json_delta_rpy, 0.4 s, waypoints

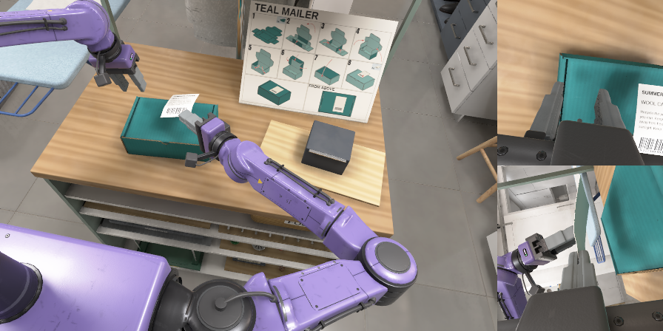R 523 -51 157, 56 82 -11, -6 -9 -99, 0. L 599 117 158, 22 -14 -96, 5 -99 15, 40. Camera 13 -270 749, 56 6 -83, 18 -98 6

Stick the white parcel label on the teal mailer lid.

{"right": {"position": {"x": -0.8, "y": 12.7, "z": -54.7}, "rotation": {"roll": -0.1, "pitch": 0.1, "yaw": 0.4}}, "left": {"position": {"x": 27.6, "y": -103.5, "z": -12.7}, "rotation": {"roll": 7.5, "pitch": 2.8, "yaw": 2.9}}}
